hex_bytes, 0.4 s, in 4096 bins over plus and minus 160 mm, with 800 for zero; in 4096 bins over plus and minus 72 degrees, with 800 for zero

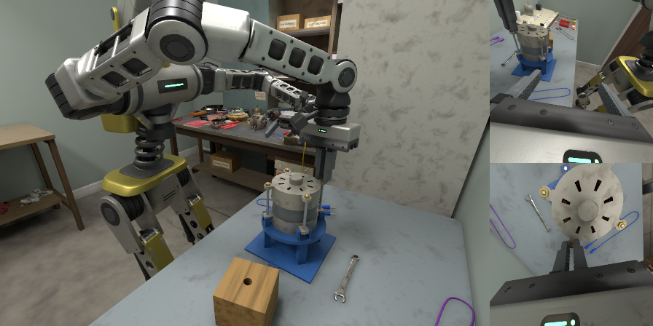R 172 237 485, 0 100 0, -67 0 74, 9. L 123 228 756, -56 35 -75, -80 0 60, 110. Base. Camera 426, -1 39 92, 100 2 0

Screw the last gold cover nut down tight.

8048027FC7FD8027E4C82800800800800800800000800800800
